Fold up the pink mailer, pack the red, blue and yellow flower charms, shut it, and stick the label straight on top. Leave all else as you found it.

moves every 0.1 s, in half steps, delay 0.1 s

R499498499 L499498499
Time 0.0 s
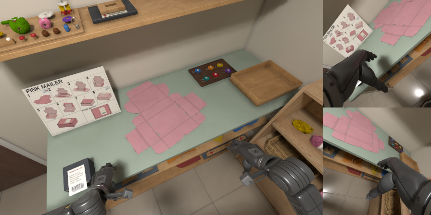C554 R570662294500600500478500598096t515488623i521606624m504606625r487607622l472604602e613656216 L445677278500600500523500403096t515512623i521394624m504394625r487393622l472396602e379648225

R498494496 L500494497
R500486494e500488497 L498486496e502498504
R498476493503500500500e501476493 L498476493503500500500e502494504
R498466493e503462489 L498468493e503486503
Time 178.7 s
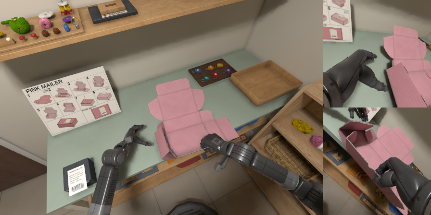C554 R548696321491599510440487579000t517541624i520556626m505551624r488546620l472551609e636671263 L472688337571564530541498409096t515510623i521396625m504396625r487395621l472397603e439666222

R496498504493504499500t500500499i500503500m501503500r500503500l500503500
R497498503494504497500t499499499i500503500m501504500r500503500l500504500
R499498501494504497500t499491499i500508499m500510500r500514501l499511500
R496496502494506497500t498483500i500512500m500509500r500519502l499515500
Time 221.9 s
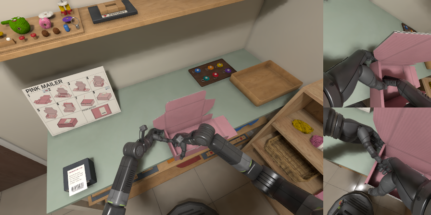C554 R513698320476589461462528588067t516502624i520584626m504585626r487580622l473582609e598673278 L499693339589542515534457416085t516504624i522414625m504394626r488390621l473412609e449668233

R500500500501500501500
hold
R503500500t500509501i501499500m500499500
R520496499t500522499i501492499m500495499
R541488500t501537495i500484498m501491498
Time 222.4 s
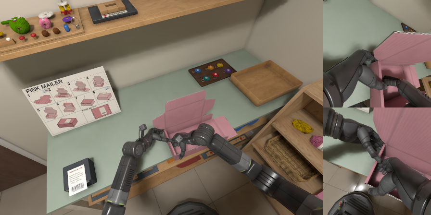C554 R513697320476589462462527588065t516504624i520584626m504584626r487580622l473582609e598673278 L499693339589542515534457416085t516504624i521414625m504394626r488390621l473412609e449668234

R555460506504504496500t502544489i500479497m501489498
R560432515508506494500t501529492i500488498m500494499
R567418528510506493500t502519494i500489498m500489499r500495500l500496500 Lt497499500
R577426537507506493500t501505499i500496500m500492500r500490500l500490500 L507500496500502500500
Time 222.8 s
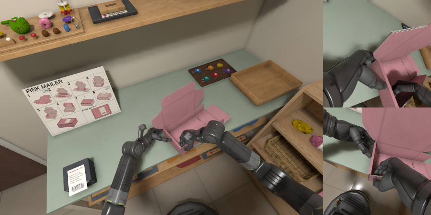C554 R525687322478591466465525590013t516539619i520563623m504572624r487579622l473581609e606671280 L499693339589542515534457416084t515503624i521413625m504394626r488390621l473412609e449668233

R586442549507506493500t500496502i500499501r500485500l500494500
R592454560507508493500t500495502m500498501r500487499l499500500 L501496499i500505500
R592470565507506493500t499484504i501509502m500504502r500501499l500499500 Li500503500
R593480571505506494500t499481503i501514501m500510501r500511500l500504500 Li500502500
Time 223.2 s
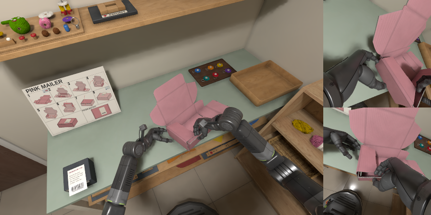C554 R541678332481594470470523593015t516535622i520563624m504566624r487565622l472576609e613666284 L499693339590542515534457416081t514503624i521420625m504394626r488390621l473412609e449668234

R574490559504504496500t499481502i500516501m500514501r500515500l500507500 Li500502500
R540496530r500510500 Li500501500m500499500
R511498505
Rm500501500
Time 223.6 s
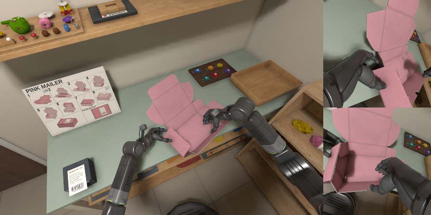C554 R553677342482595473473522594052t515514624i521580625m504580625r487580622l472583609e621662286 L499693339589542515534457416080t514503624i520421625m504394626r488390621l473412609e449668234

hold
hold
R523498519501502499500
R548496543503502497500
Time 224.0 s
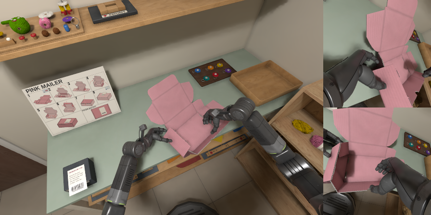C554 R554677343483595473473522594052t515513624i521580625m504580625r487580622l472583609e622662286 L499693339590542515534457416081t514503624i520421625m504394626r488390621l473412609e449668233

R571498565506504497500
R577502573507504496500
R573508583507506493500
R559514586507506493500
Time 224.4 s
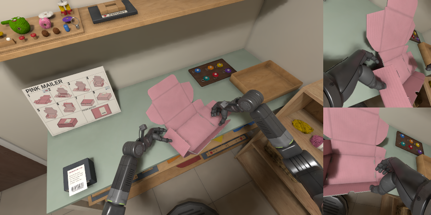C554 R567677356485596476476519595052t515513624i521580625m504580625r487580622l472583609e626658287 L499693339589542515534457416081t514503624i520421625m504394626r488390621l473412609e449668233

R530534573
R501556554
R485572536
R485572524
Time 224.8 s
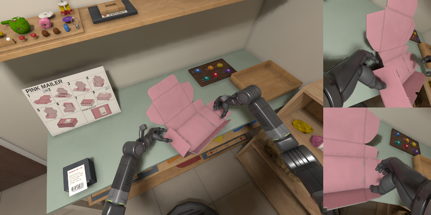C554 R573686370487597478478518596052t515513624i521580625m504580625r487580622l472583609e624655291 L499693339589542515534457416080t514503624i520421625m504394626r488390621l473412609e449668233

R492550512
R494520503
hold
hold
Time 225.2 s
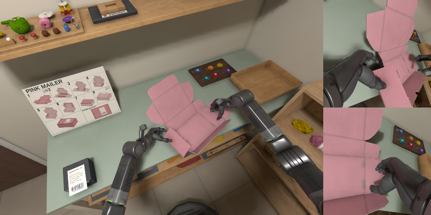C554 R571694373487597479478518596052t515513624i521580625m504580625r487580622l472583609e620657291 L499693339589542515534457416081t514503624i520421625m504394626r488390621l473412609e449668233

hold
R498468496t500495500i500506500m500505500r500506500l500505500 L480492486501500501500t501503500i500482500m500507499r500510501l499488496
R498442493500496497500t500489500i500511500m500511500r500511500l500509499 L461486474503500503500t501507500i501475500m500502500r500505501l499484494
R495434479497484494500t500485500i500515500m500516500r500515500l500512497 L453490472509496508500
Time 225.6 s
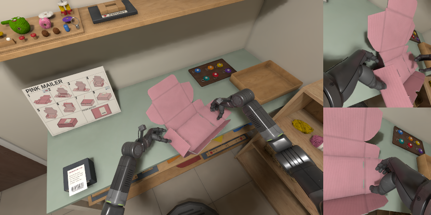C554 R571691373487597479478518596058t515510624i521583625m504583626r487584622l472587609e620657291 L497692338589543515534458416086t514505624i521411626m504398625r488396622l472405607e449668233

R492452456493472490500t500484500i500515500m500516500r500513500l500512495 L460500481515494514500
R487466441491466489500r500510500 L464504494519494518500t500501500i500498500
R484478433488466489500r500506500 L469506501519494521500
R478490433488468489500i500501500 L476508505518494519500
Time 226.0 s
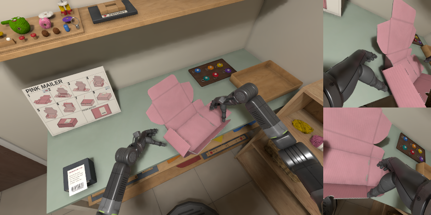C554 R569682364498596473462524589093t515493624i521601625m504601626r487600622l473598606e622654293 L489692335584549523541471414096t515510624i521396625m504396626r488395622l472398603e444668226

R473500436490470490500 L480510506518494519500
R466508440491474492500 L485510507518494519500
R463512443491476492500 L487510507519494518500
R469520454493476490500 L489512509517494516500
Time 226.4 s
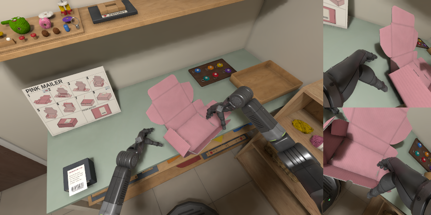C554 R564683351510594468447533578094t515492624i521601625m504601626r487602622l473598606e622654293 L484695338575557533547488413096t515510624i521398625m504396626r488395622l472398603e444669223

R476530467494476492500 L489512512516494515500
R487544482496484496500 L493510513509496511500
R496552493 L498508514
R497552503 L502504510501498501500
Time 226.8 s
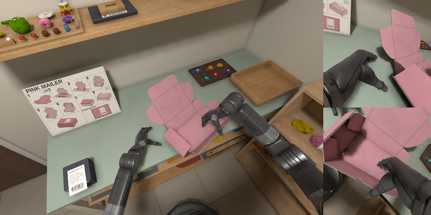C554 R560690345519592466439538569094t515492624i521601625m504601626r487602622l473598605e619656292 L482698340569560540551500414096t515510624i521398625m504396626r488395622l472398603e447671222

R493548507 L502502504
R493540507
R494530503
R497518500
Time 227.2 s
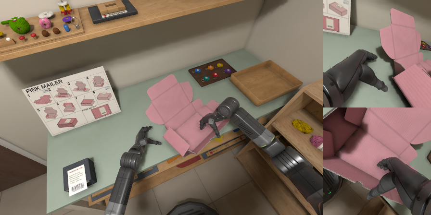C554 R559699347519592466439538569096t515490624i521601625m504600625r487602622l473598605e617659291 L482699342568560541551500414096t515510624i521398625m504396626r488395622l472398603e448672223

Rt501504501
Ri500497501m500499500r500496500l499499500
Rt501508502i500495501m500498500r500492500l500497502
R503510497
